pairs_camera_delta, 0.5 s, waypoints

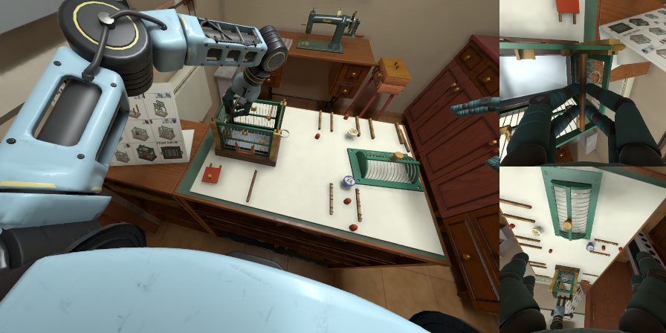R 540 -72 404, -44 39 81, -5 89 -46, 112, tips 19 -79 123, 19 79 123, -19 79 123, -19 -79 123. L -55 -198 571, -47 35 81, -85 -43 -30, 5, tips 19 10 131, 19 -11 131, -19 -11 131, -19 10 131. Base. Head 14 57. Camera 563, 0 -54 -84

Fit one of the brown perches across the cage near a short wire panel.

R: position x=+0 y=+0 z=+0 index index_x=+0 index_y=+1 index_z=+0 middle middle_x=+0 middle_y=+0 middle_z=+1 ring ring_x=+0 ring_y=+0 ring_z=+0 | L: position x=+0 y=+8 z=+13 grip=-5 thumb thumb_x=+0 thumb_y=-8 thumb_z=-3 index index_x=+0 index_y=+14 index_z=-6 middle middle_x=+0 middle_y=+13 middle_z=-6 ring ring_x=+0 ring_y=-14 ring_z=-6 | base forward=+0 left=+0 turn_left=+0.0
